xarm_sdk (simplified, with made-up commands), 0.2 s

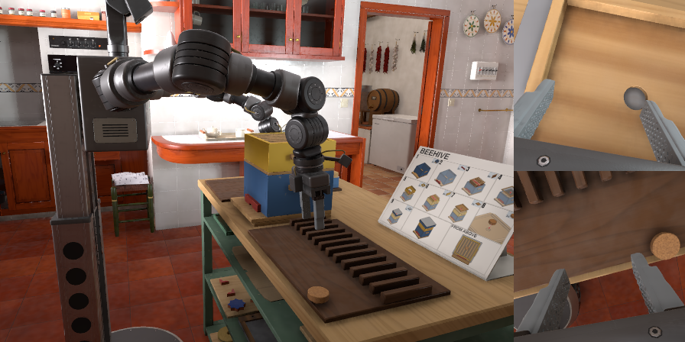R 512 -544 160, 12 0 -99, 4 -100 1, 62. L 763 316 116, 61 12 -79, 10 -99 -8, 86. Base. Camera 180 -1317 470, 24 94 -23, 97 -24 1
right.set_servo_cartesian([511.9, -544.0, 160.3, 179.7, -6.8, 2.5])
right.set_gripper_position(480)
left.set_servo_cartesian([763.2, 316.1, 116.0, -174.5, -37.9, 2.5])
left.set_gripper_position(666)
base.move(0.0, 0.0, 0.0)

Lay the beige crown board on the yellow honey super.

right.set_servo_cartesian([501.1, -593.3, 131.1, 179.8, -3.6, 4.0])
left.set_servo_cartesian([763.6, 316.0, 115.8, -174.6, -37.9, 2.5])
